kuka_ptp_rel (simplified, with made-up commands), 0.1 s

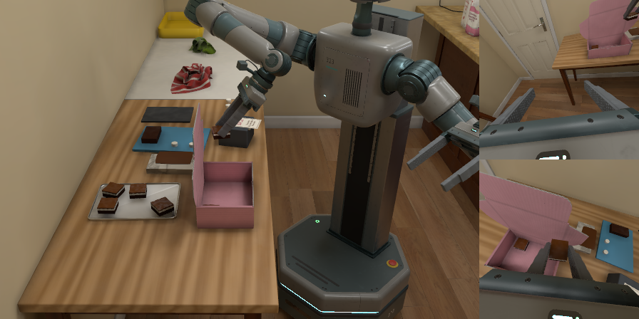R joints 118 18 -107 121 -100 98 133, 581 -109 1023, 53 -36 -77, -56 -83 1, 44. L joints -13 51 66 138 -86 89 -10, 410 475 1047, 80 -32 -51, -45 -88 -15, 128. Torso joints 620. Base. Camera 1470 913 1708, -59 -63 -51, -73 69 -1

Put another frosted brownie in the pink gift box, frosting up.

R: PTP_REL {A1 -2.01, A2 -2.00, A3 -1.14, A4 -2.86, A5 -0.53, A6 0.08, A7 1.70}
R: GRIP(43.0)
